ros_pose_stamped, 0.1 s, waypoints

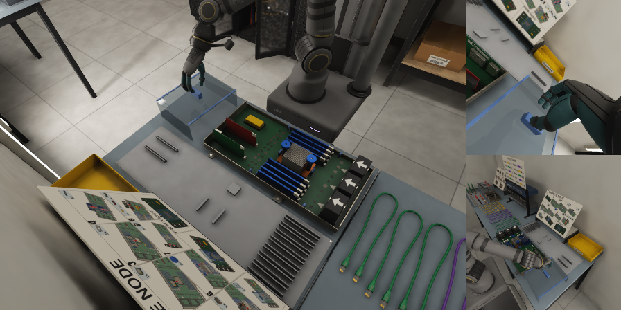R 397 -224 128, 0 -1 -100, 100 -7 0, 27, tips 12 19 105, 17 59 105, 4 59 106. Base. Camera 822 309 684, -42 -40 -81, -63 77 -5
pose: {position: {x: 0.3971, y: -0.2239, z: 0.1284}, orientation: {x: 0.732, y: 0.681, z: -0.001, w: 0.004}}
gripper: {position: 0.0265}
thumb: {thumb_x: 0.0124, thumb_y: 0.0195, thumb_z: 0.1047}
index: {index_x: 0.0173, index_y: 0.0586, index_z: 0.1051}
middle: {middle_x: 0.0035, middle_y: 0.0586, middle_z: 0.1055}
base: {forward: 0.0000, left: 0.0000, turn_left: 0.000}

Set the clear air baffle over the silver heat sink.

pose: {position: {x: 0.3897, y: -0.2440, z: 0.1204}, orientation: {x: 0.736, y: 0.677, z: -0.002, w: 0.002}}
gripper: {position: 0.0266}
thumb: {thumb_x: 0.0124, thumb_y: 0.0196, thumb_z: 0.1047}
index: {index_x: 0.0179, index_y: 0.0580, index_z: 0.1059}
middle: {middle_x: 0.0045, middle_y: 0.0585, middle_z: 0.1055}
base: {forward: 0.0001, left: -0.0002, turn_left: -0.001}
